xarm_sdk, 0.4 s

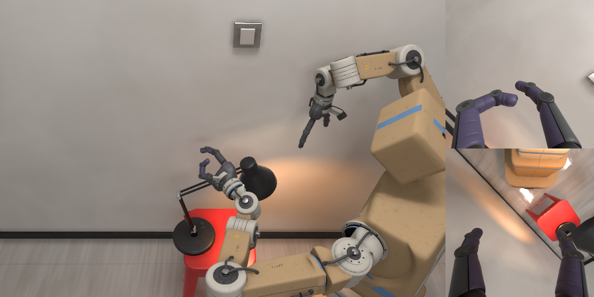R 397 -101 906, 0 0 -100, 0 100 0, 126, tips 0 -74 146, 0 74 147. L 570 255 946, 98 -21 5, -16 -56 82, 0, tips 0 0 146, 0 -11 108. Camera -32 813 1803, 48 -51 -72, -72 -70 2
right.set_servo_cartesian([396.7, -101.5, 905.5, -179.9, -0.1, -180.0])
right.set_gripper_position(850)
right.move_thumb(0.0, -74.4, 146.1)
right.move_index(0.0, 73.6, 146.7)
left.set_servo_cartesian([569.7, 255.0, 946.5, 86.8, -35.2, 79.5])
left.set_gripper_position(0)
left.move_thumb(0.0, 0.0, 146.3)
left.move_index(0.0, -11.3, 108.2)

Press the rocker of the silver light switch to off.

right.set_servo_cartesian([396.5, -101.3, 905.6, -179.9, 0.0, -180.0])
left.set_servo_cartesian([584.6, 185.7, 1018.2, 77.3, -36.9, 76.2])
left.move_index(0.0, -11.9, 108.8)
